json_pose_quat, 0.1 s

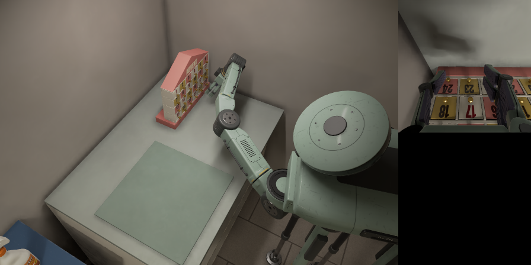R 630 -621 86, 47 -12 -87, 24 97 0, 75. Base. Camera 352 644 1255, 18 -62 -76, -97 -26 -1
{"arm": {"position": [0.630, -0.621, 0.086], "rotation": [0.250, 0.117, 0.961, -0.031], "gripper": 0.075}, "base": [0.000, 0.000, 0.000]}

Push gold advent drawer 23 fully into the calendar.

{"arm": {"position": [0.595, -0.599, 0.112], "rotation": [0.248, 0.118, 0.961, -0.028], "gripper": 0.100}}
